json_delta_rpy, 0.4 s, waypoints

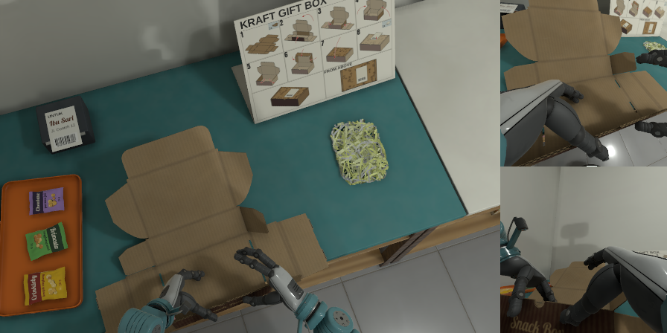R 413 -72 102, 47 79 -40, 73 -9 68, 96, tips 16 -9 122, 21 106 124, 4 106 125. L 413 22 44, -25 -67 -70, -93 -5 37, 96, tips 15 13 123, 21 -106 124, 4 -106 125. Base. Camera 185 -13 1338, 36 -12 -93, -30 -95 0

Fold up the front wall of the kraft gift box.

{"right": {"position": {"x": 1.8, "y": 0.5, "z": -0.7}, "rotation": {"roll": 0.0, "pitch": 0.0, "yaw": -0.1}, "thumb": {"thumb_x": 0.0, "thumb_y": 2.0, "thumb_z": 0.0}, "middle": {"middle_x": 0.0, "middle_y": -0.1, "middle_z": 0.0}}, "left": {"position": {"x": -4.3, "y": 2.1, "z": -12.0}, "rotation": {"roll": 0.7, "pitch": 3.4, "yaw": 0.1}, "grip": 0.85, "thumb": {"thumb_x": 0.0, "thumb_y": -6.0, "thumb_z": 2.0}, "index": {"index_x": 0.0, "index_y": 9.0, "index_z": 1.0}, "middle": {"middle_x": -0.6, "middle_y": 7.5, "middle_z": 0.5}}, "base": {"forward": 0.1, "left": 0.1, "turn_left": 0.0}}
